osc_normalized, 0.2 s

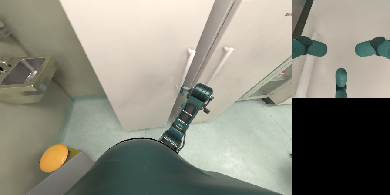R 451 -298 1018, 49 16 -86, -2 98 18, 44, tips 0 -31 137, 26 15 136, -26 15 136. Base. Head -8 54. Camera 105 -11 1570, 57 -8 -81, -14 -99 0

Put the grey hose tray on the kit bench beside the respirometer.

[0.000, 0.000, 0.000, 0.000, 0.000, 0.000, 0.40, 0.000, 0.000, 0.000, 0.000, 0.000, 0.000, 0.000, 0.000, 0.000, 0.017, 0.000, 0.004, 0.000, 0.000]
